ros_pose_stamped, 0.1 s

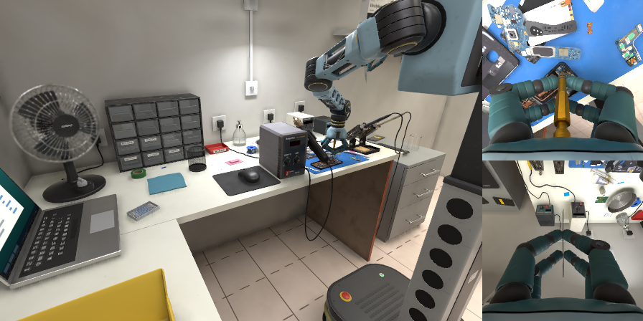R 473 -220 1169, 57 0 -82, 0 100 0, 0, tips 19 -7 130, 19 6 130, -19 9 130, -19 -7 131. L 427 -21 788, 0 0 -100, -67 -75 0, 5, tips 19 11 109, 19 -11 109, -19 -7 108, -19 6 108. Base. Camera -331 857 1214, 82 -42 -39, -46 -89 -2
right_pose: {position: {x: 0.4728, y: -0.2198, z: 1.1690}, orientation: {x: -0.001, y: 0.954, z: 0.001, w: 0.300}}
right_gripper: {position: 0.0000}
right_thumb: {thumb_x: 0.0185, thumb_y: -0.0070, thumb_z: 0.1305}
right_index: {index_x: 0.0186, index_y: 0.0062, index_z: 0.1304}
right_middle: {middle_x: -0.0186, middle_y: 0.0086, middle_z: 0.1305}
right_ring: {ring_x: -0.0186, ring_y: -0.0071, ring_z: 0.1306}
left_pose: {position: {x: 0.4274, y: -0.0214, z: 0.7876}, orientation: {x: 0.934, y: -0.356, z: 0.001, w: 0.001}}
left_gripper: {position: 0.0054}
left_thumb: {thumb_x: 0.0186, thumb_y: 0.0105, thumb_z: 0.1086}
left_index: {index_x: 0.0186, index_y: -0.0111, index_z: 0.1088}
left_middle: {middle_x: -0.0186, middle_y: -0.0067, middle_z: 0.1078}
left_ring: {ring_x: -0.0186, ring_y: 0.0062, ring_z: 0.1081}
base: {forward: 0.0000, left: 0.0000, turn_left: 0.000}

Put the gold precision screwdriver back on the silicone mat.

right_pose: {position: {x: 0.4731, y: -0.2197, z: 1.1689}, orientation: {x: -0.001, y: 0.954, z: 0.000, w: 0.300}}
right_thumb: {thumb_x: 0.0185, thumb_y: -0.0046, thumb_z: 0.1290}
right_index: {index_x: 0.0186, index_y: 0.0031, index_z: 0.1293}
right_middle: {middle_x: -0.0186, middle_y: 0.0045, middle_z: 0.1287}
right_ring: {ring_x: -0.0186, ring_y: -0.0030, ring_z: 0.1288}
left_pose: {position: {x: 0.4378, y: -0.0145, z: 0.7860}, orientation: {x: 0.787, y: -0.617, z: 0.000, w: 0.001}}
left_gripper: {position: 0.0000}
left_thumb: {thumb_x: 0.0186, thumb_y: 0.0054, thumb_z: 0.1050}
left_index: {index_x: 0.0186, index_y: -0.0024, index_z: 0.1033}
left_middle: {middle_x: -0.0186, middle_y: -0.0005, middle_z: 0.1029}
left_ring: {ring_x: -0.0186, ring_y: 0.0000, ring_z: 0.1032}
